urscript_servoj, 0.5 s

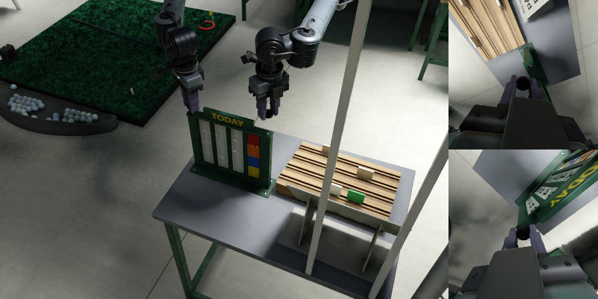R joints -13 6 -23 105 -33 -90 -90, 294 -92 274, 0 0 -100, 56 83 0, 28. L joints -20 -6 -1 112 -66 -96 118, 272 142 302, 0 0 -100, 79 -61 0, 29. Torso joints 787. Base. Camera 1054 428 1022, -61 -34 -72, -43 90 -6
servoj([-0.2342, 0.1020, -0.3947, 1.8273, -0.5768, -1.5677, -1.5633]) # right
rq_move(178) # right
servoj([-0.3445, -0.1062, -0.0162, 1.9566, -1.1590, -1.6836, 2.0531]) # left
rq_move(177) # left
set_torso([0.787])
set_base([0.000, 0.000, 0.0000])

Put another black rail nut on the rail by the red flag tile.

servoj([-0.2348, 0.1011, -0.3929, 1.8277, -0.5774, -1.5689, -1.5646]) # right
rq_move(255) # right
servoj([-0.2662, 0.0152, -0.0866, 1.8421, -1.0830, -1.5760, 2.2165]) # left
rq_move(255) # left
